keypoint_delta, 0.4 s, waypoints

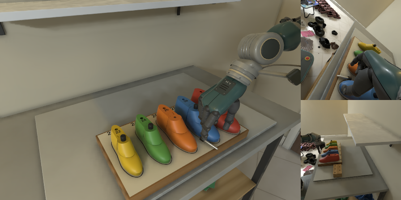R 166 326 358, 0 100 0, -88 0 -48, 40, tips 15 9 124, 15 84 126, 7 43 75, -10 40 66, -21 39 60. Base. Camera 1226, -1 54 84, 100 1 0

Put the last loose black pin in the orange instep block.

R500500500509500505491500495t500492501i500511501m500500500r500500500l500500500 B500500500
